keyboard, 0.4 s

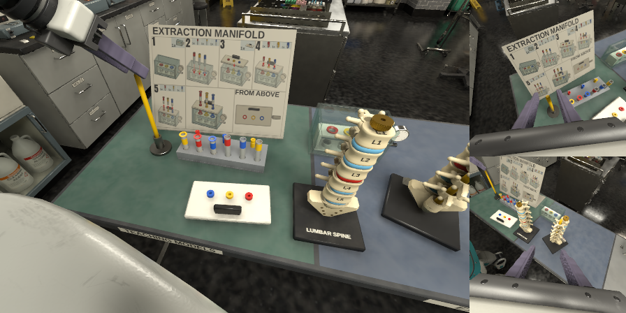R 411 100 51, -15 79 60, 97 -1 26, 65. L -223 201 458, 32 77 56, 87 0 -50, 46. Base. Head 30 46. Camera 442, 0 72 69, 100 0 0

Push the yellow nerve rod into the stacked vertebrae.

L> d2 f9 w4
